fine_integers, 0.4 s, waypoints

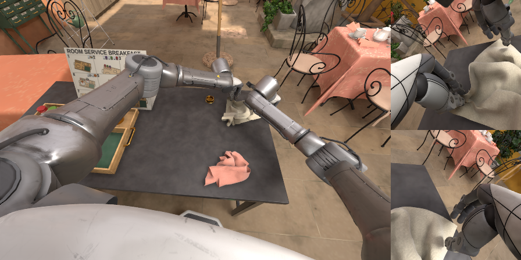R 761 -199 858, -1 1 -100, 72 -69 -1, 36, tips 14 25 134, 25 77 135, 6 77 135, -11 43 71. L 792 -26 875, 0 0 -100, -75 66 0, 0, tips 17 -44 135, 27 -55 135, 7 -53 135, -12 -46 60. Base. Head 14 54. Camera 129 18 1457, 56 14 -82, 25 -97 0
76071,-19938,85760,-28802,-12255,159,3599,1435,2476,13389,2516,7703,13472,640,7688,13484,-1063,4347,7130,79237,-2646,87536,12883,-28650,4,0,1740,-4392,13464,2685,-5467,13506,690,-5314,13487,-1154,-4617,6014,0,0,0,2506,9489

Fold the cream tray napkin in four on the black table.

75989,-19857,84000,-28805,-12287,73,3560,1442,2541,13377,2576,7743,13529,640,7757,13500,-1063,4344,7063,79224,-2654,87549,12880,-28655,-3,0,2260,-8335,11320,2001,-3670,12648,490,-3498,12354,-1157,-4622,6010,-3,-19,-3,2497,9487
